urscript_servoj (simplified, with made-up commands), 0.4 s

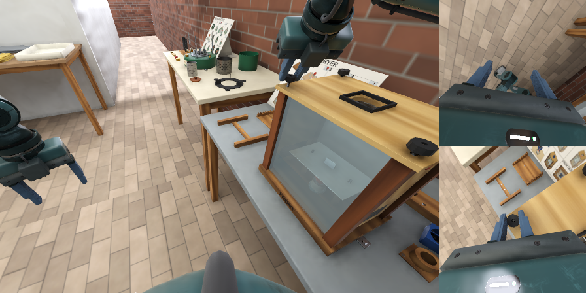R joints 120 40 -91 101 -94 87 -119, 531 -163 330, 57 0 -82, 0 -100 0, 24. L joints 76 82 -71 114 90 -95 73, 376 390 110, 0 0 -100, 64 -76 0, 82. Torso joints 244. Base. Head 0 40. Camera 114 0 462, 77 0 -64, 0 -100 0
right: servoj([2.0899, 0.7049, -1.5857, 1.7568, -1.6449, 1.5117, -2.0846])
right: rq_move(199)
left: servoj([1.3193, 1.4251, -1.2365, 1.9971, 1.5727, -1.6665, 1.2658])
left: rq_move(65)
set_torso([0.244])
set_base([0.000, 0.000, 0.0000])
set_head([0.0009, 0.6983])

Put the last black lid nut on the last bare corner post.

right: servoj([2.0955, 0.6987, -1.5807, 1.7418, -1.6385, 1.5189, -2.0935])
right: rq_move(218)
set_base([0.000, 0.000, -0.0002])
set_head([0.0025, 0.6977])
